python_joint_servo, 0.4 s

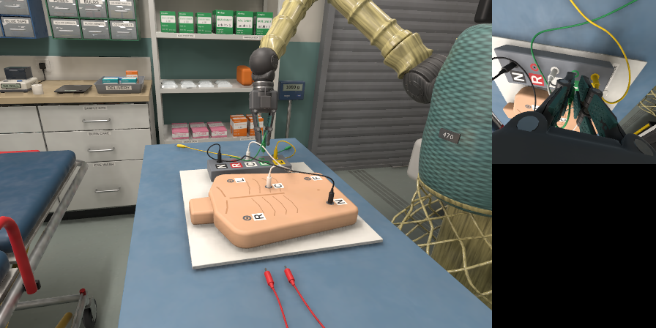R joints 148 43 18 120 132 42 136, 641 -266 114, 6 26 -96, -97 24 0, 11. Torso joints 565. Base. Camera 1009 591 435, -32 -86 -40, -94 33 3
arm.servo_j([2.583, 0.745, 0.319, 2.087, 2.299, 0.729, 2.374])
arm.gripper.move(0.011)
torso.move(0.565)
base.move(0.000, 0.000, 0.000)

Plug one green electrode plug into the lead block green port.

arm.servo_j([2.581, 0.756, 0.307, 2.086, 2.290, 0.726, 2.364])
arm.gripper.move(0.000)
